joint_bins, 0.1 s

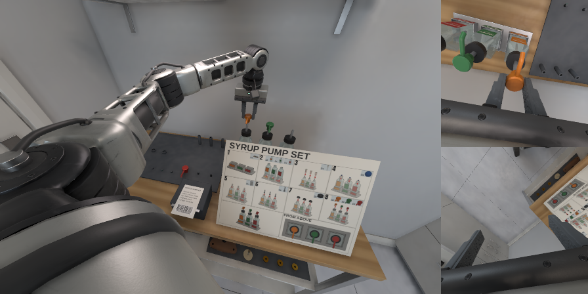R joints -18 131 40 103 -48 94 -145, 371 -284 432, 0 0 -100, 0 100 0, 110. L joints 91 47 -80 67 80 -94 47, 568 359 262, 12 6 -99, -47 88 0, 29. Torso joints 480. Base. Head 44 40. Camera 101 60 544, 55 54 -64, 70 -71 0

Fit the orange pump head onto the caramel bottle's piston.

128 128 128 128 128 128 128 255 129 127 123 123 133 130 126 53 128 128 128 128 128 128
